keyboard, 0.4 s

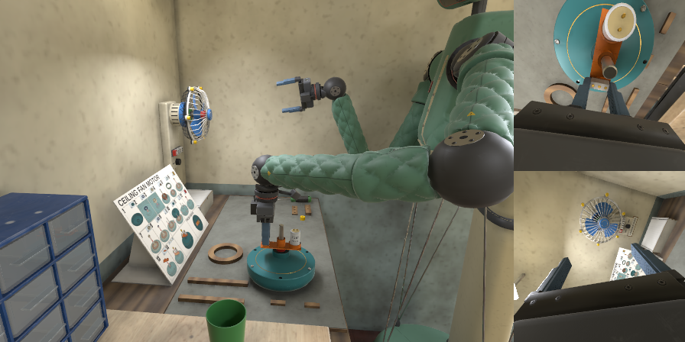R 103 56 1299, -97 17 19, 23 90 37, 110. L 26 444 839, -1 100 -1, -10 -1 -99, 32. Base. Camera 1403, 0 27 96, 100 0 0

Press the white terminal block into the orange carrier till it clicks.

R> d1 r1 L> f15 l2 x31
